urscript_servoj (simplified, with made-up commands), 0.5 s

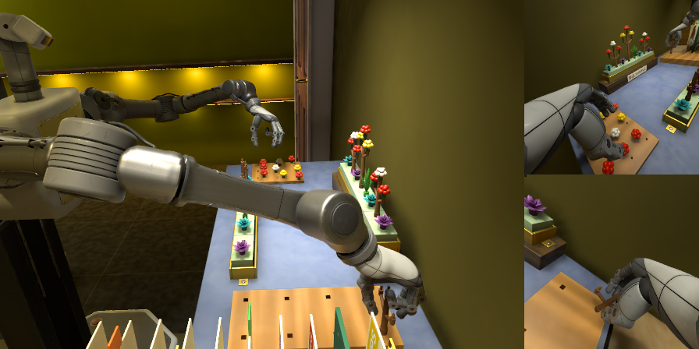R joints 94 59 -114 69 96 -30 34, 838 -421 86, 0 0 -100, 100 0 0, 30, tips 15 28 134, 25 73 135, 6 73 135, -11 43 71. L joints 29 69 -13 103 96 -64 9, 632 377 111, -9 -42 -91, -91 40 -9, 62, tips 12 -12 134, 25 -89 136, 7 -90 135, -11 -44 71. Torso joints 629. Base. Camera 640 -918 586, -2 91 -42, 100 0 -5
right: servoj([1.6341, 1.0260, -1.9978, 1.2032, 1.6798, -0.5206, 0.5934])
right: rq_move(182)
right: set_thumb([0.015, 0.028, 0.134])
right: set_index([0.025, 0.073, 0.135])
right: set_middle([0.006, 0.073, 0.135])
right: set_ring([-0.011, 0.043, 0.071])
left: servoj([0.5027, 1.2071, -0.2326, 1.7976, 1.6751, -1.1114, 0.1527])
left: rq_move(103)
left: set_thumb([0.012, -0.012, 0.134])
left: set_index([0.025, -0.089, 0.136])
left: set_middle([0.007, -0.090, 0.135])
left: set_ring([-0.011, -0.044, 0.071])
set_torso([0.629])
set_base([0.000, 0.000, 0.0000])

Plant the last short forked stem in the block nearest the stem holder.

right: servoj([1.6281, 1.0247, -1.9998, 1.2049, 1.6699, -0.5128, 0.6030])
right: rq_move(206)
right: set_thumb([0.016, 0.034, 0.134])
right: set_index([0.025, 0.069, 0.135])
right: set_middle([0.006, 0.068, 0.135])
right: set_ring([-0.011, 0.043, 0.072])
left: set_thumb([0.013, -0.012, 0.134])
set_base([0.000, 0.000, 0.0004])
